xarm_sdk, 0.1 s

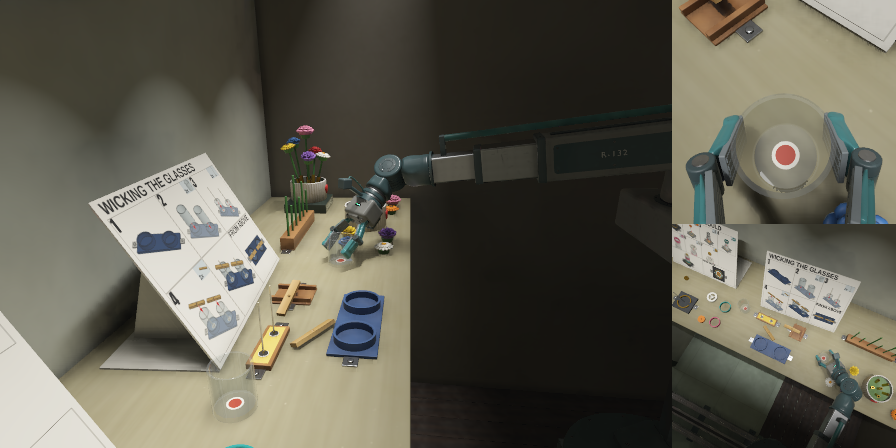R 796 29 40, 51 56 -65, 74 -67 0, 59. Base. Camera 631 950 408, 17 -93 -31, -99 -17 -4
arm.set_servo_cartesian([796.1, 28.7, 40.5, -180.0, -49.5, 47.6])
arm.set_gripper_position(521)
base.move(0.0, 0.0, 0.0)

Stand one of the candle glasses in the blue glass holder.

arm.set_servo_cartesian([796.1, 28.7, 59.5, -180.2, -49.4, 47.7])
arm.set_gripper_position(407)
base.move(0.0, 0.1, 0.0)
